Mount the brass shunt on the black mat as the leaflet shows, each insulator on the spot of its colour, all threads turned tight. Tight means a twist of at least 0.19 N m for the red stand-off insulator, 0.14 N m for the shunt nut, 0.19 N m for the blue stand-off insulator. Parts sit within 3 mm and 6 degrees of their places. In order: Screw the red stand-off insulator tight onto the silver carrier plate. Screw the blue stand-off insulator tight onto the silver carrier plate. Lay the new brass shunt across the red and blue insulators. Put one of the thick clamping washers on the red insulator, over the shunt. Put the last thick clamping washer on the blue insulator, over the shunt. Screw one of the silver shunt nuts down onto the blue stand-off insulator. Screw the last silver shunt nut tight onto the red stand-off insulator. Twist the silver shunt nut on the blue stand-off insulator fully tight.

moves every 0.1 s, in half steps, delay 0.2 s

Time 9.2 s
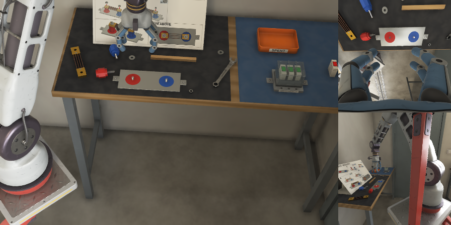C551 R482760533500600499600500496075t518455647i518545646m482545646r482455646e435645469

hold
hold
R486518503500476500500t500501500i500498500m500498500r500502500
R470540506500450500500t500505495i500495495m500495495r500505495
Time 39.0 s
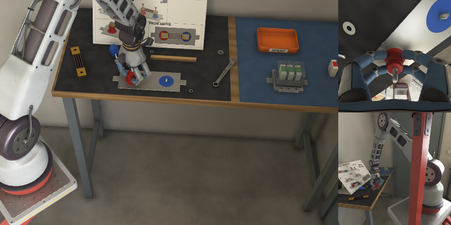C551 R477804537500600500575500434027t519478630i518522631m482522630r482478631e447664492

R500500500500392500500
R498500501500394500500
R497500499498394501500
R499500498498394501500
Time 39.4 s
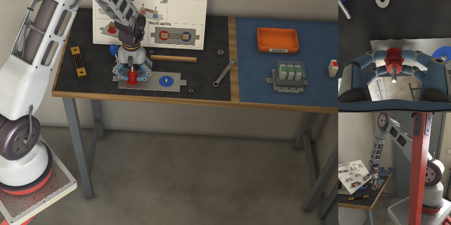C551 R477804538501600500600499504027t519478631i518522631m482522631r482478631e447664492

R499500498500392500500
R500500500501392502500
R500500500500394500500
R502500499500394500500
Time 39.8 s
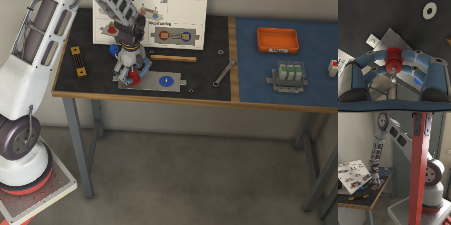C551 R476804537500600500570500572027t519478631i518522631m482522631r482478631e447664492

R499500498500392500500
R499500498498392501500
R499500498498394501500
R502500499500394500500t499501500i500499500m500498500r500502500
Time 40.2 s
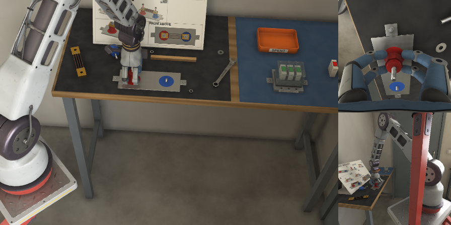C551 R476804537500600501501499600027t519478631i518522631m482522631r482478631e447664491

R502500499500394500500t499505500i500495500m500495500r500505500
R500500500500398500500t500505500m500495500r500505500
R500500500500430500500i500495500m500495500r500505500
R500500500500468500500t500503500i500496500m500496500r500504500
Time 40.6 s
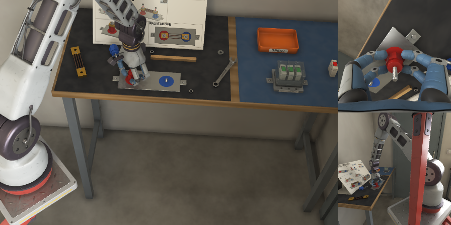C551 R477804537500600500432500573024t518480631i518520631m482520631r482480631e447664491

Rt500500499i500496498m500497498r500503498
Rt500503497i500492495m500492495r500507495
Ri500491495
Rt500504497i500491495m500491495r500508496
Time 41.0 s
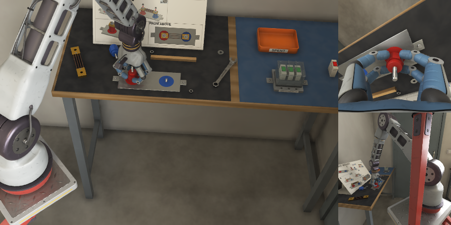C551 R476804537500600500412500548018t518483631i518517631m482516631r482484631e447664491

R502498499500504500500t500505497i500489494m500489494r500510495
R500498500500538500500t500506497r500511495
R500498500500578500500
R500498500500602500500
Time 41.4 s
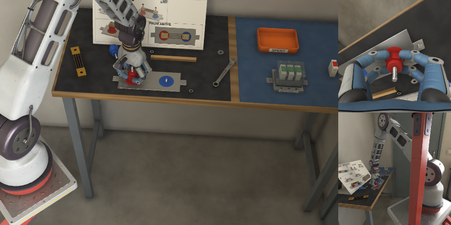C551 R476804537500600500413500549017t519483630i518516630m482516630r482484630e447664491

R500498500500606500500
R498498501500606500500
R498498501502606499500
R498498501502608499500
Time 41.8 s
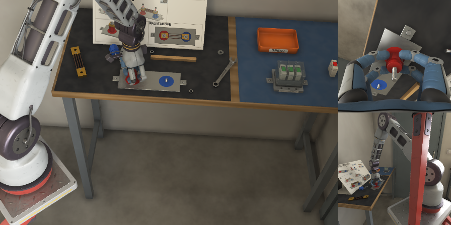C551 R476804537500600500467500594017t519483630i518516630m482516630r482484630e447664491

R499500503500608500500
R499500503500606500500
R499498503502606499500
R500500504502606499500
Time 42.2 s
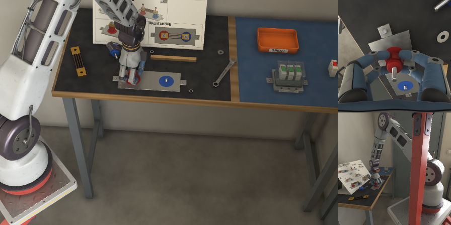C551 R476804537500600500533500594017t519483630i518516630m482516630r482484630e447664492

R500500504502608499500
R500498504502608499500
R500498504502606499500
R503500505500606500500
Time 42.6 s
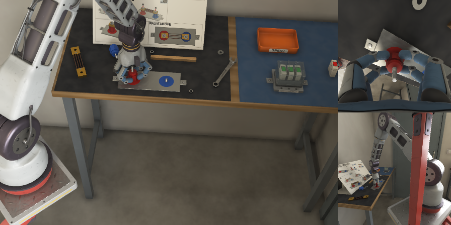C551 R476805537500600500593500537017t519483630i518516630m482516630r482484630e447664492

R503500505500608500500
R503498505501608497500
R503498505501606497500
R504500504502606499500
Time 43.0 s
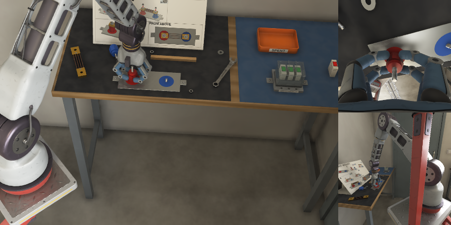C551 R476805537499600499593500463017t519483630i518516630m482516630r482484630e447664492

R504500504502608499500
R504498504499608498500
R504498504499606498500
R505500502502606499500
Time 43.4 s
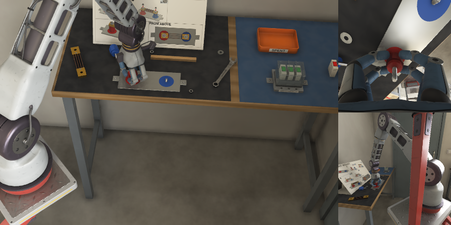C551 R476805537500600500542500409017t519483630i518516630m482516630r482484630e447664492

R505500502502602499500t500504498i500490495m500491495r500508496
R505498502500570500500t500502499i500496498m500496498r500503498
R505498502500532500500t500499500i500501500m500501500r500500501
Rr500499500
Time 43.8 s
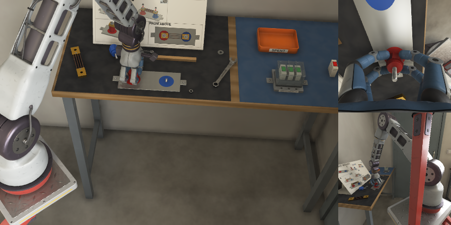C551 R476805537500600500472500404017t519483630i518516631m482516630r482484630e447664492

Rt500498500i500501500m500501500
R504500500500500500500i500501500m500501500r500498500
R504500500500496500500t500497500i500503500m500502500r500496500
R503500501500464500500t500496500i500505500m500504500r500495500
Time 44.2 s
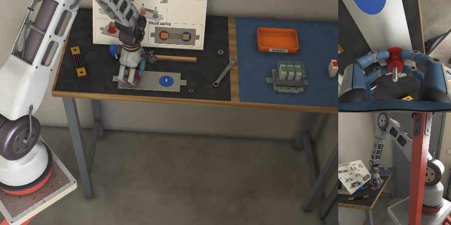C551 R477804537500600500464500407019t519482630i518518631m482518631r482484630e447664491

R501500502500422500500t500497500i500504500m500504499r500495500
R501500502500398500500i500502500r500498500
R500500500500392500500
R500500500500392500500
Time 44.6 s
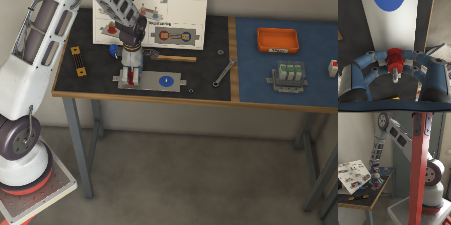C551 R477804537500600500489500401027t519479630i518521631m482521631r482479630e447664491

R498500501500394500500m500500501
R498500501500394500500t500500501
R498500501500394500500
R500500500500392500500m500499500
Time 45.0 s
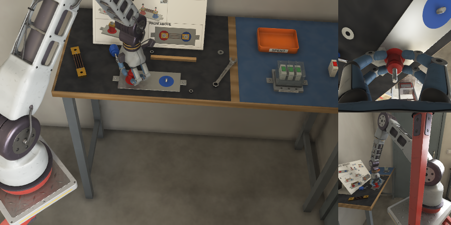C551 R477804537500600500561500421028t519478630i518522631m482523630r482478630e447664492

R500500500500392500500
R500500500500394500500
R498500501500394500500
R497500499500394500500
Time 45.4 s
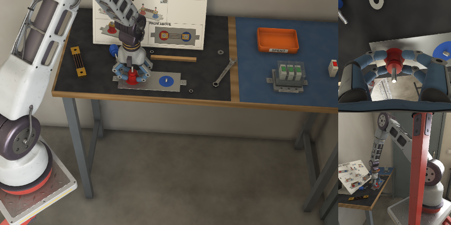C551 R477804538500600500600500494028t519478631i518522631m482522631r482478630e447664492

R499500498500392500500
R499500498500392500500
R500500500498394501500
R500500500498394501500
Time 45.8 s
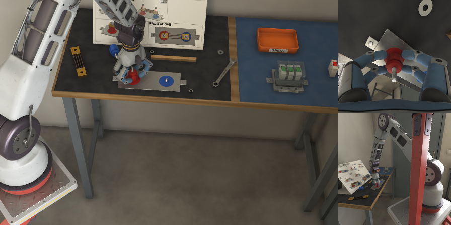C551 R476804537500600500576500565028t519478631i518522631m482522631r482478630e447664492

R500500500500394500500
R499500498500394500500
R501500497500392500500
R501500497500392500500
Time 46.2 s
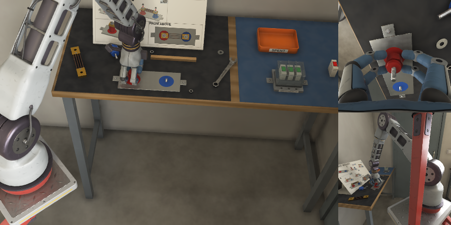C551 R476804537500600500520500598028t519478631i518522631m482522631r482478630e447664492

R502500499500394500500t500501500i500498500m500498500r500501500
R500500500500394500500t500505500i500495500m500495500r500505500
R500500500500398500500i500495500m500495500
R500500500500430500500t500504500i500495500m500495500r500505500
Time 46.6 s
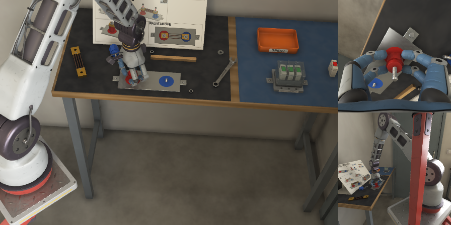C551 R477804537500600500439500579026t519479631i518521631m482521631r482479630e447664491

R500500500500468500500t500503500i500496500m500496500r500504500
Ri500499500m500499500
Rt500499499i500497498m500498499r500502499
Rt500502498i500492496m500493496r500506497
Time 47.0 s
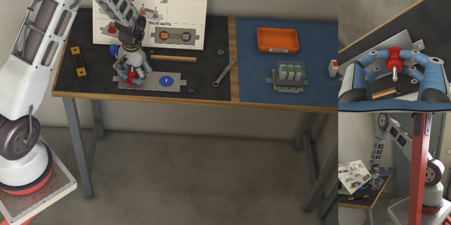C551 R476804537500600500412500548017t519484631i518517631m482516631r482484631e447664491

Rt500505496i500488493m500488493r500511494
R500500500500504500500i500487493m500488493r500512493
R500500500500538500500t500506496m500487493
R500500500500580500500t499506497
R500500500500604500500t499503498i500492496m500491496r500508496
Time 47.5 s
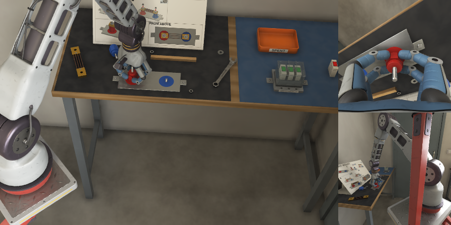C551 R476805537500600500414500551016t519484630i518516631m482516630r482484630e447664491

R500500500500610500500i500491495r500509495
R500500500500610500500t500505498i500490495m500489495r500510495
R498500501500610500500t500506497i500489494m500488494r500512494
R498500501501610502500
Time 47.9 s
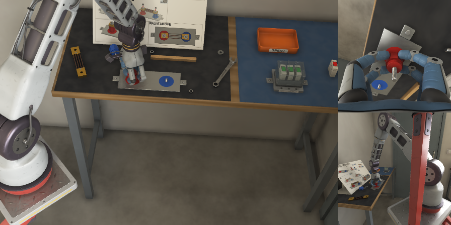C551 R476805537500600500460500592016t518483630i518515631m482516630r482484630e447664491

R498500501501610502500t500507496r500512493
R499500503500610500500
R499500503500610500500
R499500503502610499500
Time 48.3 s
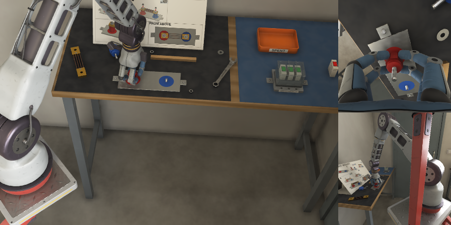C551 R477805537500600500545500589016t519483630i518515631m482515630r482484630e447664491

R500500504502612499500
R500500504502610499500
R500500504502610499500
R503500505502610499500
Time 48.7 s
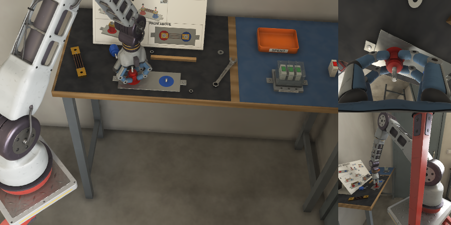C551 R477805537500600500592500540016t519483630i518515631m482515630r482484630e447664492

R503500505500610500500
R503500505500610500500
R503500505502610499500
R504500504501610497500
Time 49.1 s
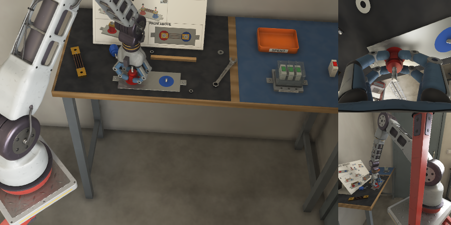C551 R476805537500600499589500455016t519483630i518515631m482515630r482484630e447664492

R504500504501608497500
R504500504502584499500
R504500504502554499500
R504500504500526500500
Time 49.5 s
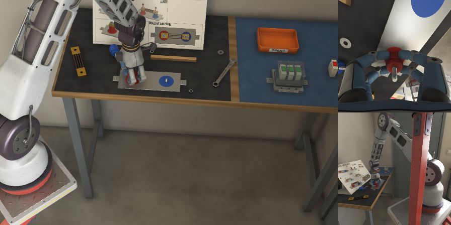C551 R476805537500600500534500406016t519483630i518515631m482515630r482484630e447664492

R506498504500510500500
hold
hold
R504500503502512499500
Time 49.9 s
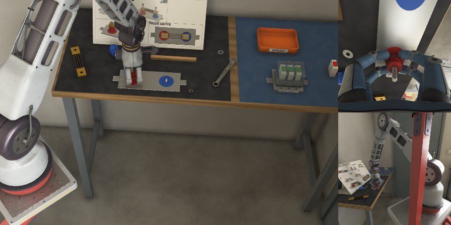C551 R476805537499600500519500402016t519483630i518515631m482515630r482484630e447664492

R503500501502520499500
R503498501500516500500
hold
R504498500500506500500
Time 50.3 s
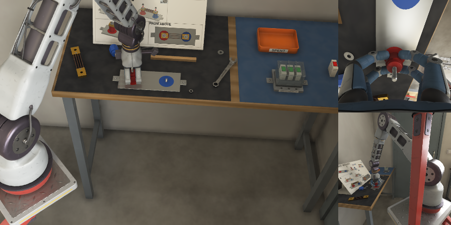C551 R476805537500600500512500401017t519483630i518515631m482514630r482485630e447664492

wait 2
Rt500505498i500491495m500492495r500509495
Rt500502500i500497499m500497499r500503499
Rt500499500i500501500m500501500r500499500
hold
Rt500499500m500502500
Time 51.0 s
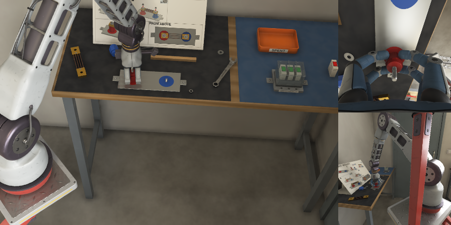C551 R476805537500600500511500401017t519482630i518515631m482514630r482485630e447664492

Rt500499500i500502500r500499500
Rt500497500i500504500m500504500r500497500
Rt500496500i500507500m500507500r500494500
Rt500498500i500505500r500494500
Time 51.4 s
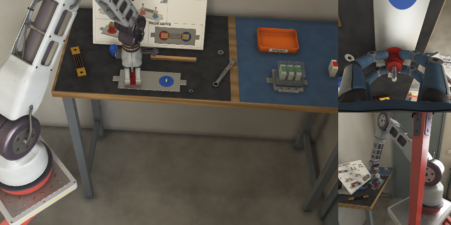C551 R476805537500600500509500400020t519481630i518517631m482516630r482483630e447664491

Ri500502500m500504500r500494500
Rm500501500r500498500
Rr500501500
R498498501
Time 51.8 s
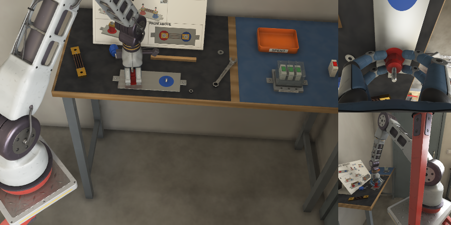C551 R477805537500600500509500400028t519478630i518522631m482522631r482476631e447664491

R498496501
R500490500500496500500t500498500i500502499m500502500r500499500
R500472500500476500500t500494500i500505499m500505500r500495500
R499450503500452500500i500505500
R493432513500426500500
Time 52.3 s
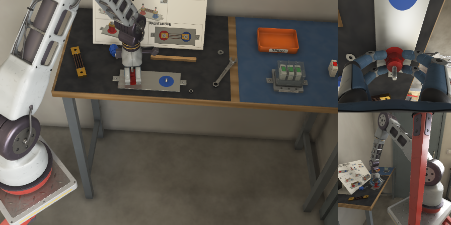C551 R476804537500600500510500400028t519478630i518522631m482523631r482478630e447663491

R485428528500408500500
R468454556500398500500r500499500
R453488581500396500500
R443514593498396501500
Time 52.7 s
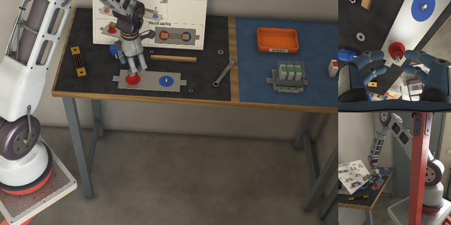C551 R475791540500600500554500416039t519472630i518527631m482527631r482473631e442657486

R444520590500398500500
R452528582500406500500
R459530570500418500500
R469530554501436502500
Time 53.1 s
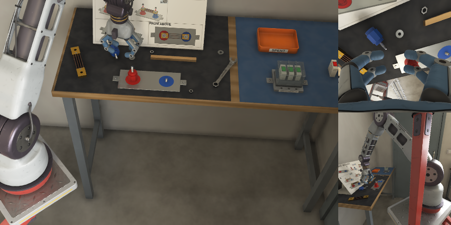C551 R465791557500600500597500475039t519472630i518527631m482527631r482473631e437662496

R478524538501454502500
R489514519503474501500
R496506506
hold
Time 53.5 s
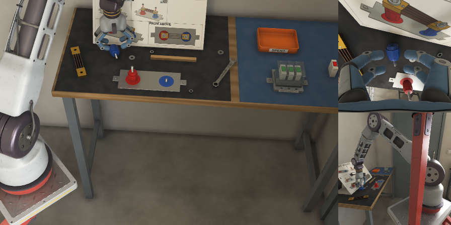C551 R458797569500600499597500523039t519472630i518527631m482527631r482473631e434670504

hold
hold
R499518498
R499534498
R499540498497500499500
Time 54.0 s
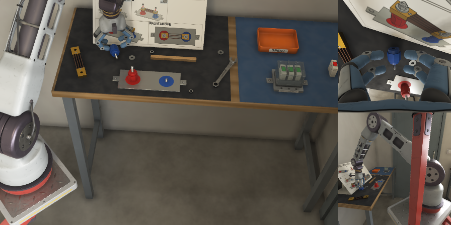C551 R457798570500600500596500527039t519472630i518527631m482527631r482473631e434670505

R499530498
R500524500
R500516500
hold
